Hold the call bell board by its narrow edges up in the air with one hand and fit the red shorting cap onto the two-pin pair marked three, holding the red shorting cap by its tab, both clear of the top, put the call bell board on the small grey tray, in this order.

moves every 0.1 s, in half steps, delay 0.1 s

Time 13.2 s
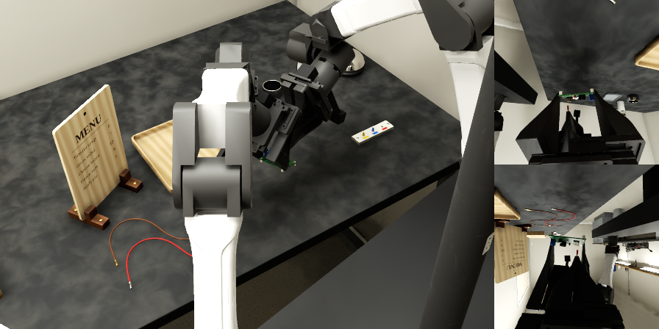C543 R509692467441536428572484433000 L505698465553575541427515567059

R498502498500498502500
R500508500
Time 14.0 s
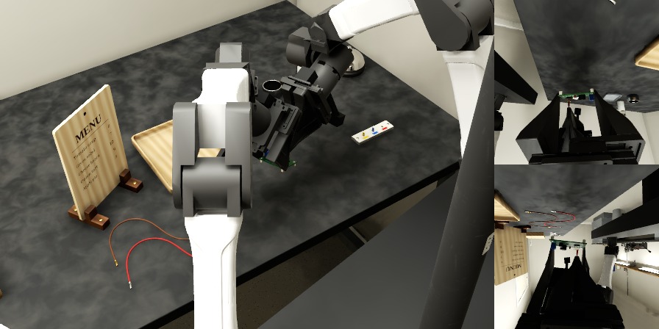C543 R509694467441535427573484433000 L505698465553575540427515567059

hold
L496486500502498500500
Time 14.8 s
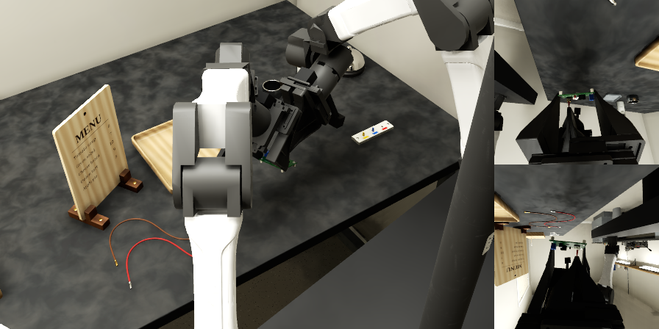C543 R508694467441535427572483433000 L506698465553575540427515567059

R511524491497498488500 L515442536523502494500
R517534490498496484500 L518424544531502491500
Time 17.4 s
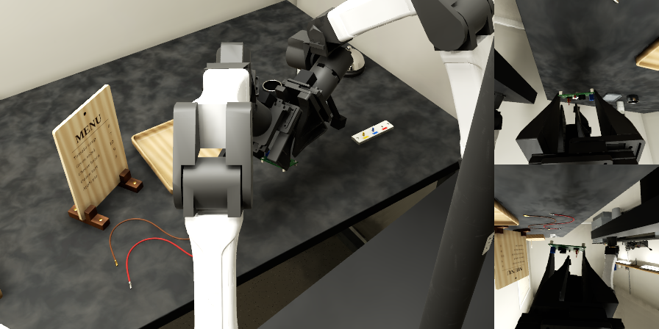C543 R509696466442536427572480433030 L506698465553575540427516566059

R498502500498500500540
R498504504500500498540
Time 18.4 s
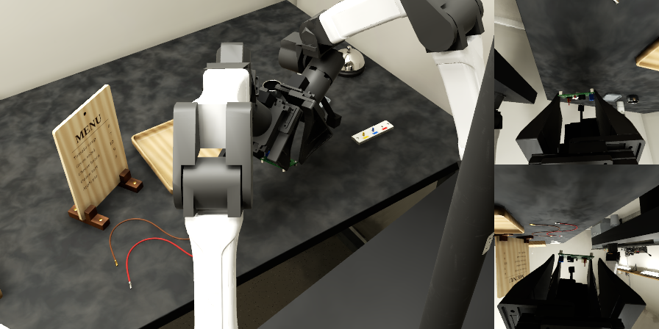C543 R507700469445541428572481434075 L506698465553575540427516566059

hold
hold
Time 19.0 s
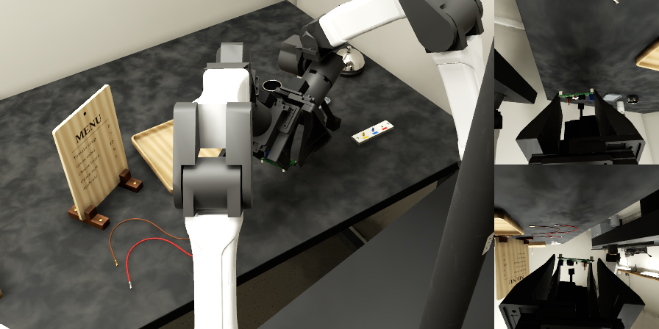C543 R507701469444541428572481434062 L506698465553575540427516566059

R500498498498500500490
R500498496498500500490
R500498496498500500490
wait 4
L496492502502498502516
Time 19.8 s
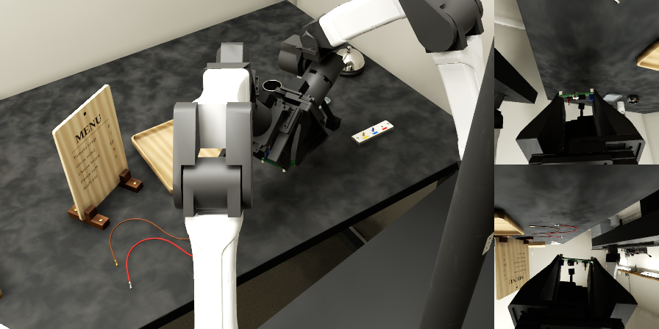C543 R507702469444541428572481434059 L506698465553575540427516566059

hold
hold
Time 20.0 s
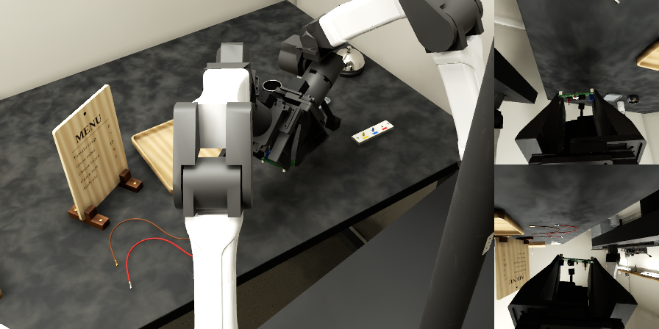C543 R507702469444541428572481434059 L506698465553575540427516566072

hold
L496490496
L491486489500500500500
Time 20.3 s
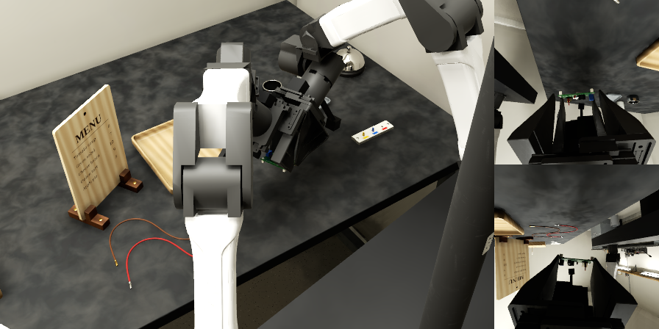C543 R507702469444541428572481434059 L506698465553575540427516566075

R504496504500504500500 L486480481
R508496519500514498500 L480472476
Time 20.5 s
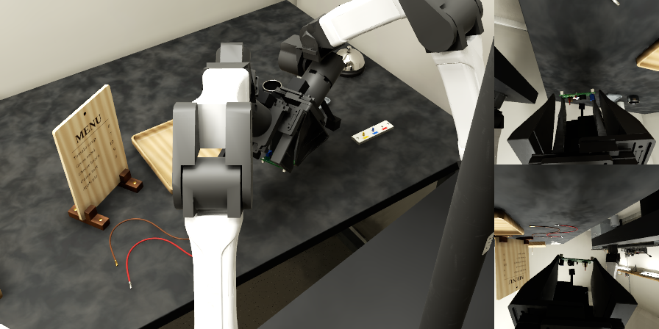C543 R507702469444541428572481433059 L505698464553575540427516566075

R513496533502522496500 L471464469508496501500
R516496548505530494500 L460462458518488502500
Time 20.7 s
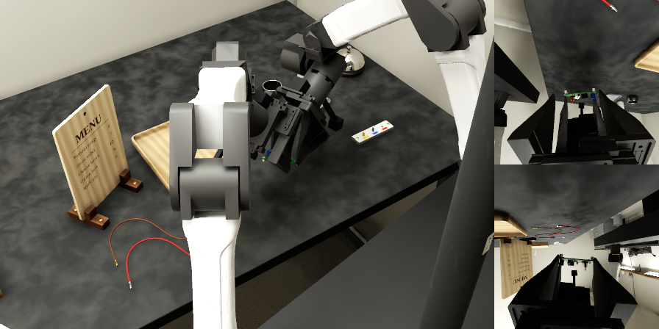C543 R508702471441542431568480430059 L503695462553575540427516566075

R515498558505536494500 L455466446524480502500
R518500566505544492500 L453470439530476503500
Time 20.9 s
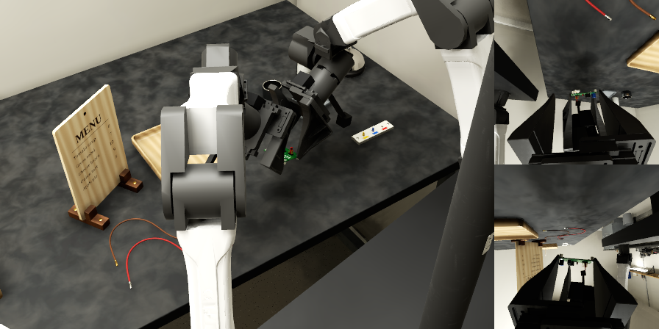C543 R509702476435544438560480423059 L499692457550572547424512564075

R521504574507550491500 L457476442528476503500
R523504576507552489500 L464482450524480502500
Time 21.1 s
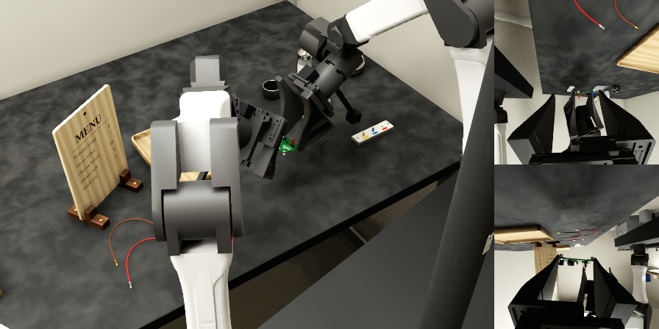C543 R511703483428547449547479414059 L495690451546568558419505558075

R521504576507552489500 L477488468516486502500
R521502578505554490500
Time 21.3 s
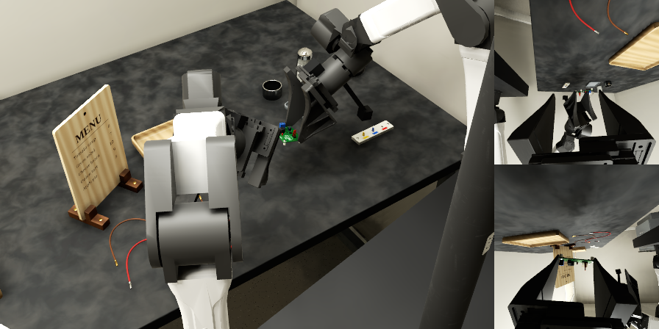C543 R513704490422551464530480407059 L492688447542564565416501554075

R521502578507554491500
R521504578507552491500
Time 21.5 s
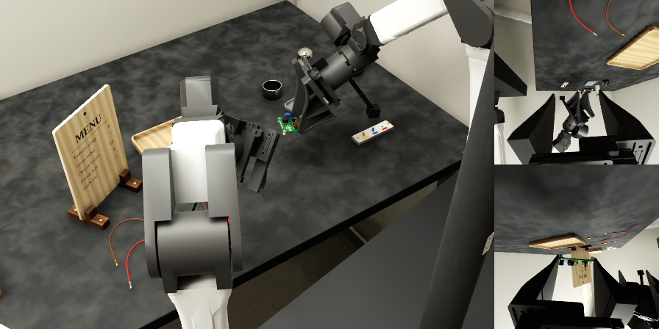C543 R515705498419554479512480403059 L492688446541563566415500552075

R521508578505552488500
R521514576503554488500
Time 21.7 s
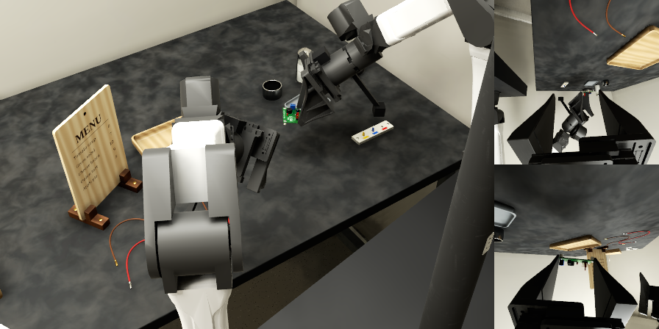C543 R517706505419558494494482402059 L492688446541563566415500552075

R521514578505554488500
R518512582507554491500
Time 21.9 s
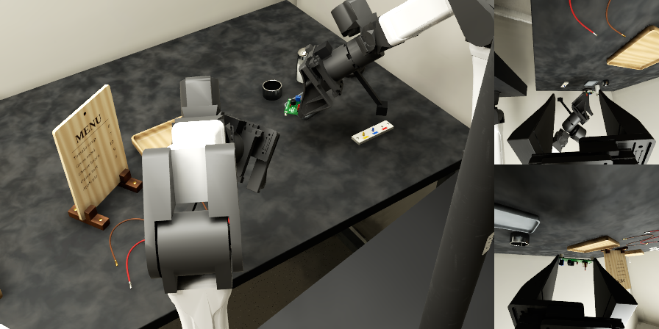C543 R519707513422561510475484404059 L492688446541563566415500552075

R518512584507554491500
R518514584505554490500
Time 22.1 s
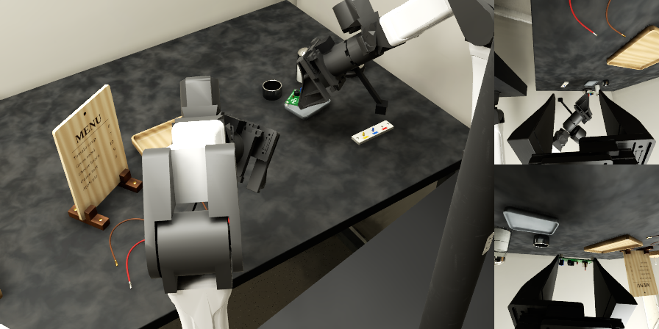C543 R520707521427563525458487410059 L492688446541563566415500552075

R513514580505552490500
R507514575507550491500
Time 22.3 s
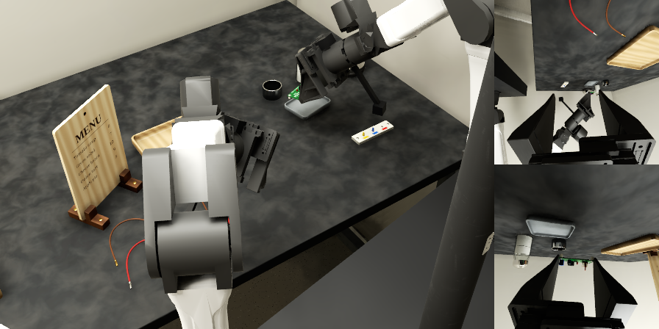C543 R522709527435566538443490419059 L492688446541563566415500552075

R505520559507542493500
R501530536505532494500
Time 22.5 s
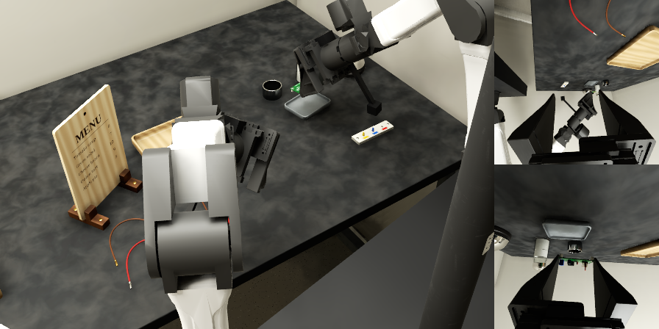C543 R524711534445568549429494429059 L492688446541563566415500552075

R498534516502524496500
R497528506502518496500
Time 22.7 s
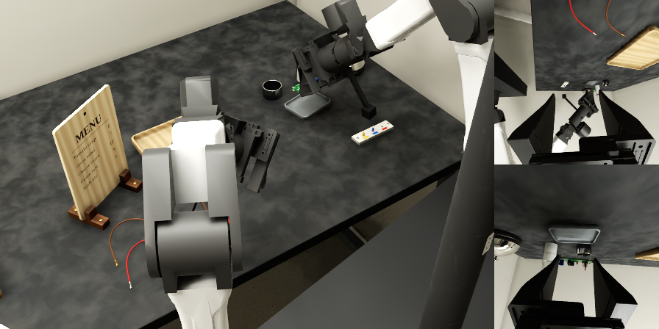C543 R525715537452569555423496437059 L492688446541563566415500552075

R498520502502512498500
hold
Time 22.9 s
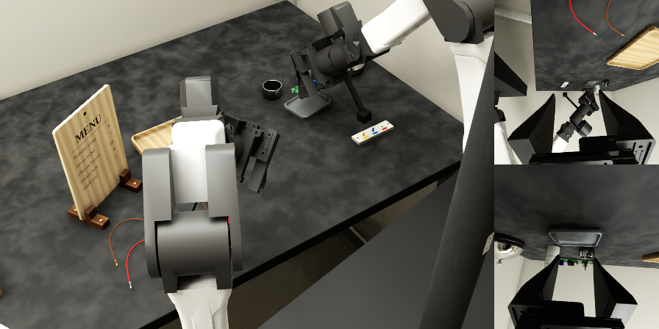C543 R524716537456568558419498441059 L492688446541563566415500552075

hold
hold
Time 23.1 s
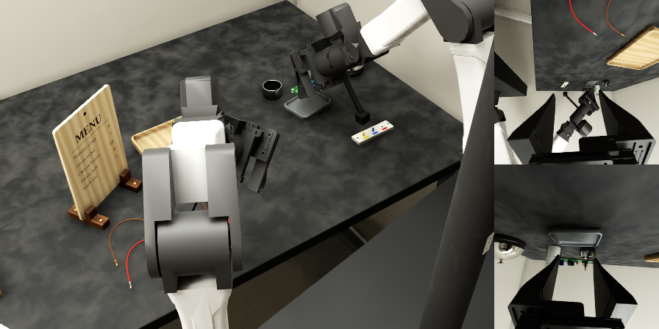C543 R524716537456568559419498442059 L492688446541563566415500552075

R502526496500504498500
R504540498500506496500
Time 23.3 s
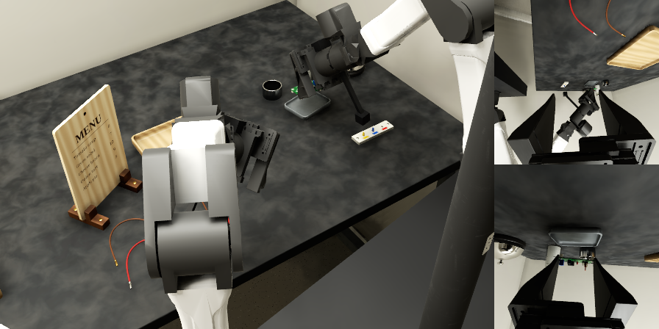C543 R524716538456568559419498442059 L492688446541563566415500552075

R504548498500506496500
R502544498
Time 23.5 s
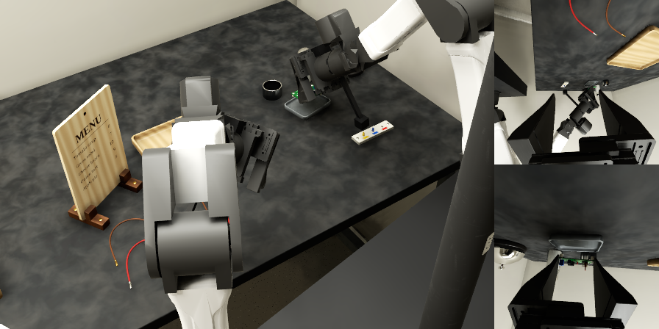C543 R525720538458568560417499444059 L492688446541563566415500552075

R500536498
R498528498500502500500
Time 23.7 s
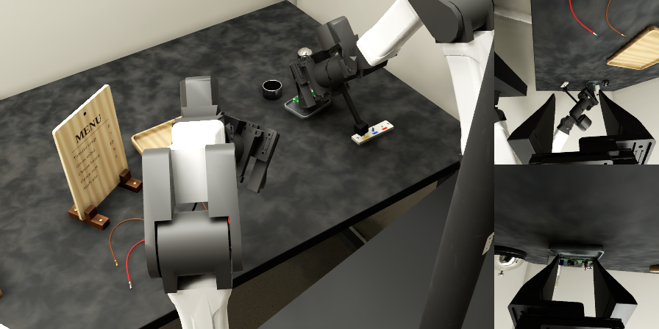C543 R525724537459568561417500444059 L492688446541563566415500552075

R498524498
R500520496
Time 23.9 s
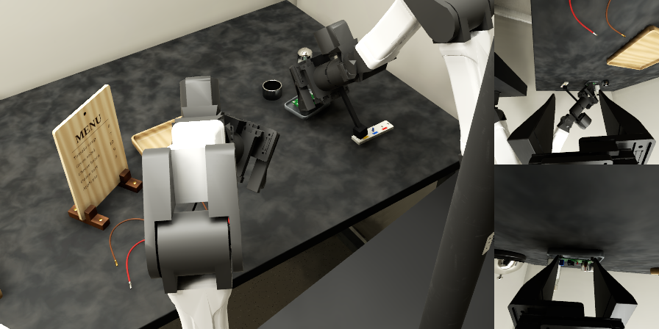C543 R525726538459568561417500445059 L492688446541563566415500552075

R502516496
hold
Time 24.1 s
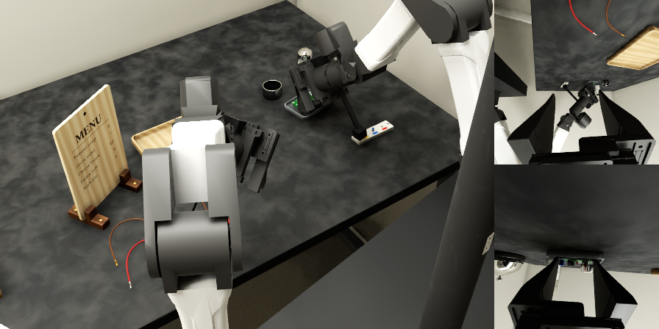C543 R525726538459568561417500445059 L492688446541563566415500552075

hold
hold
R503516494498502498510
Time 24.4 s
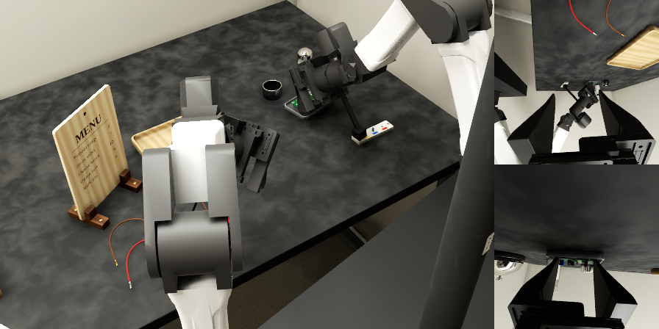C543 R525726538459567561417500445059 L492688446541563566415500552075

R503516494498502498508
hold
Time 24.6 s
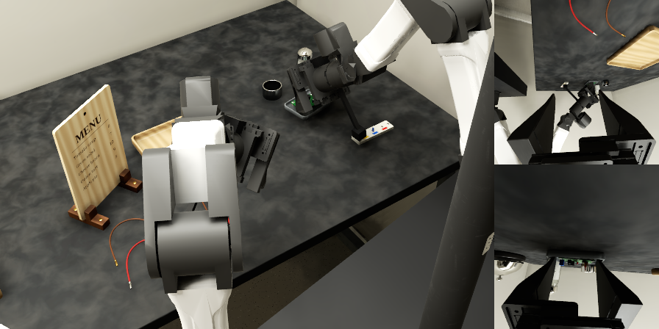C543 R524726538459567562416500445069 L492688446541563566415500552075

hold
R503504494498500498500
R500484500500500500500
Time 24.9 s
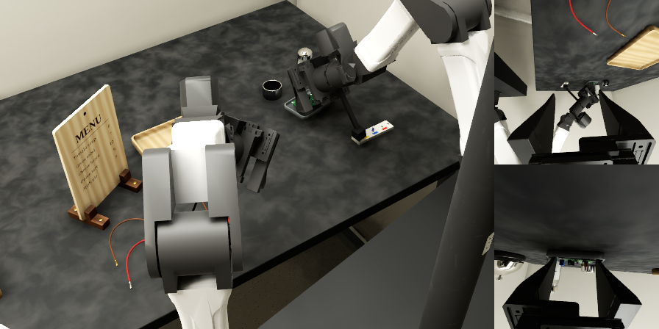C543 R524726538459567562416500445067 L492688446541563566415500552075

R500466502
R498452502
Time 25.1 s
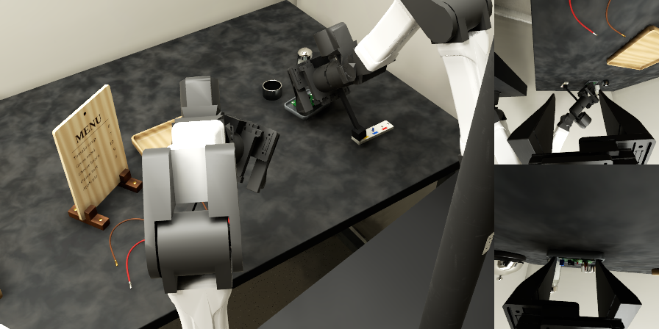C543 R525726538460568562416500445067 L492688446541563566415500552075

R498442500
R503436490504498502500
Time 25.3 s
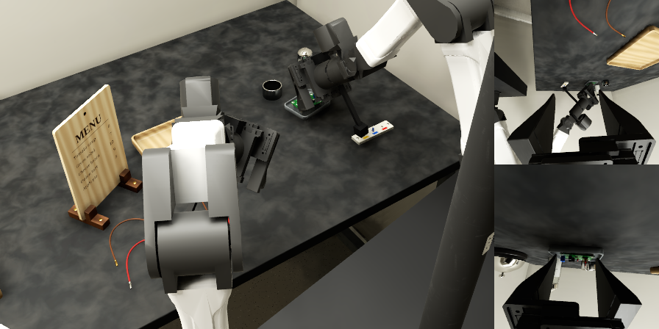C543 R525723537460569561416500445067 L492688446541563566415500552075

R514428475502500502500
R528426458
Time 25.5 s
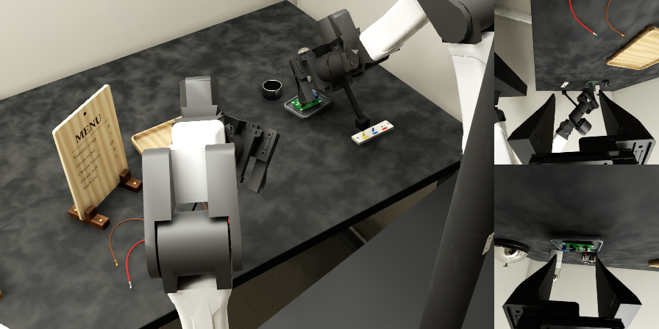C543 R526717536459568561417500445067 L492688446541563566415500552075

R533438449
R531454451
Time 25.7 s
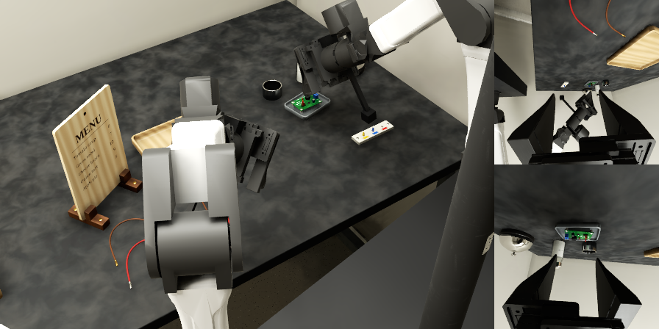C543 R528709533459567562416500445067 L492688446541563566415500552075

R521474464
R512488479
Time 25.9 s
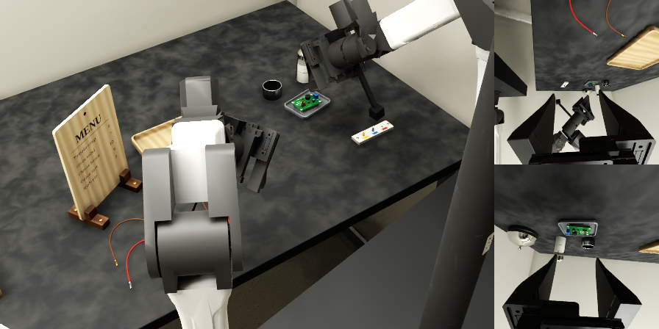C543 R531705529459567562417500445067 L492688446541563566415500552075

hold
hold
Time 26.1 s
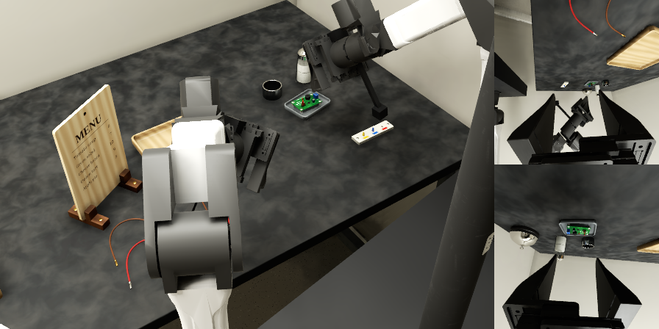C543 R531704528459568561417500445067 L492688446541563566415500552075

hold
hold
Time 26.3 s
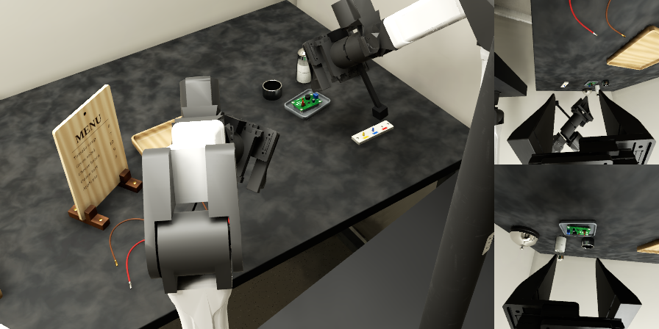C543 R532704528459568561417500445067 L492688446541563566415500552075

hold
hold
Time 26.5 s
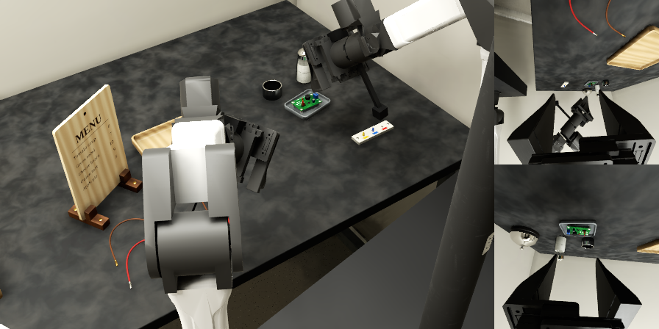C543 R532704528459568561417500445067 L492688446541563566415500552075

hold
hold
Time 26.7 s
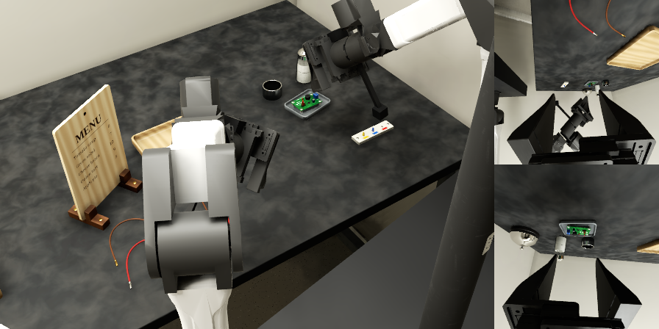C543 R532704528459568561417500445067 L492688446541563566415500552075

hold
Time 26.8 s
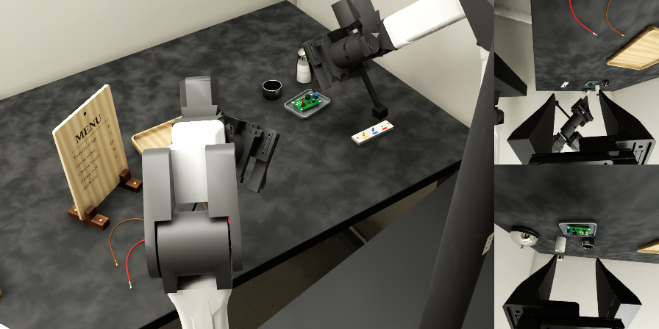C543 R532704528459568561417500445067 L492688446541563566415500552075

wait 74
R503498494
hold
hold
hold
hold
hold
hold
hold
hold
hold
hold
hold
hold
hold
hold
hold
hold
hold
hold
hold
hold
hold
hold
hold
hold
hold
hold
hold
hold
hold
hold
hold
hold
hold
hold
hold
hold
hold
hold
hold
hold
hold
hold
hold
hold
hold
hold
hold
hold
hold
hold
hold
hold
hold
hold
hold
hold
hold
hold
hold
hold
hold
hold
hold
hold
hold
hold
hold
hold
hold
done
